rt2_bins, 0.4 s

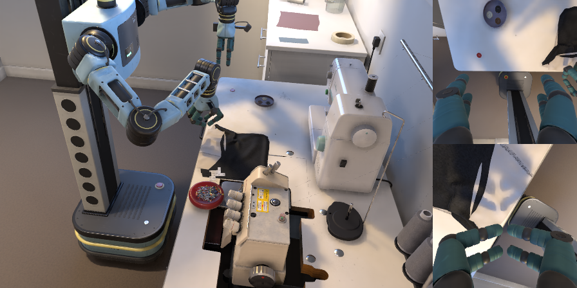R 402 -105 52, -3 3 -100, -88 -48 2, 5, tips 19 -10 110, 19 11 109, -19 11 109, -19 -11 109. L 441 139 217, 0 0 -100, 0 -100 0, 112, tips 19 66 131, 19 -66 131, -19 -66 131, -19 66 131. Camera 571 -1220 839, -9 79 -61, 99 13 3

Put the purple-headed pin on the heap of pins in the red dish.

0 138 165 112 128 127 178 243 128 128 128 128 128 128 128 128 128 128 128 128 128 128 128 128 128 128 0 128 128 128 128 128 128 128 128 128 128 128 128
